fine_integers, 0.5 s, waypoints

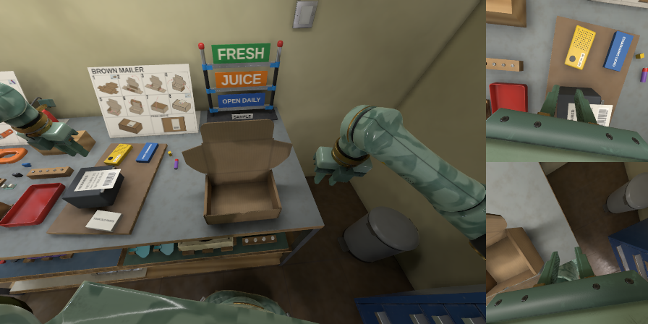R 457 -183 932, 13 0 -99, 0 -100 0, 30. L 459 607 926, 17 1 -99, 10 -100 0, 30. Base. Head 8 50. Camera 155 12 1335, 64 9 -77, 14 -99 0
45685,-18308,93192,31297,-10,2095,3040,45859,60706,92608,-31201,-1495,-2652,3027,0,0,0,1402,8736

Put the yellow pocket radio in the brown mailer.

45732,-18335,93157,31302,-10,2084,3040,45888,60665,92620,-31191,-1500,-2649,3027,2234,3996,-1155,1407,8735
